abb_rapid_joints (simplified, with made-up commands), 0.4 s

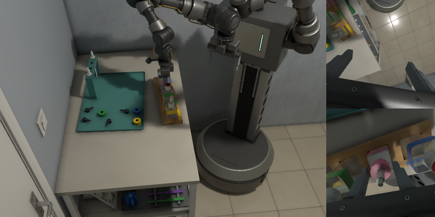R joints -54 138 34 137 -51 -1 45, 377 -325 102, 1 0 -100, -81 -59 -1, 49. L joints 158 -5 -137 94 -27 64 -162, 457 23 411, 0 0 -100, 0 100 0, 110. Torso joints 754. Base. Camera 1530 456 1289, -58 -40 -71, -54 84 -4
T_ROB_R: MoveAbsJ [-53.6,138.0,34.5,136.7,-51.4,-1.4,45.5], v10, fine, tool0;
T_ROB_R: g_MoveTo 48.8;
T_ROB_L: MoveAbsJ [157.6,-5.1,-136.6,93.9,-27.0,63.6,-162.2], v10, fine, tool0;
T_ROB_L: g_MoveTo 110.0;
Set_torso [754.3];
Set_base [0.0,0.0,0.0];

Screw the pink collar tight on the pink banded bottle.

T_ROB_R: MoveAbsJ [-54.1,137.6,35.5,136.7,-52.3,-1.5,-5.8], v10, fine, tool0;
